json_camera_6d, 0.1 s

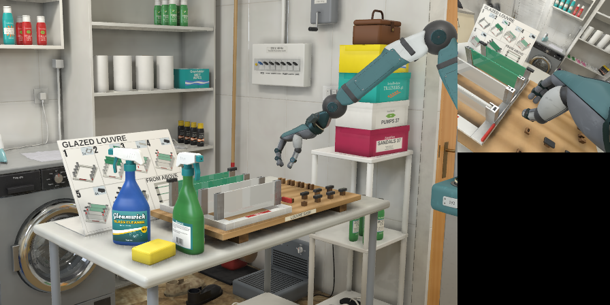R 180 33 1820, -27 96 -5, -72 -17 67, 24, tips 15 27 125, 21 66 125, 4 67 126. Base. Camera 520, 1 -99 -17
{"arm": {"position": [0.180, 0.033, 1.820], "rotation": [-0.635, -0.217, -0.741, -0.723, -0.171, 0.669], "gripper": 0.024, "thumb": [0.015, 0.027, 0.125], "index": [0.021, 0.066, 0.125], "middle": [0.004, 0.067, 0.126]}, "base": [0.000, 0.000, 0.000]}

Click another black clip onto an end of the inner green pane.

{"arm": {"position": [0.180, 0.033, 1.820], "rotation": [-0.636, -0.216, -0.741, -0.722, -0.171, 0.670], "gripper": 0.024, "thumb": [0.015, 0.027, 0.124], "index": [0.021, 0.066, 0.125], "middle": [0.004, 0.067, 0.126]}, "base": [-0.005, 0.000, 0.000]}
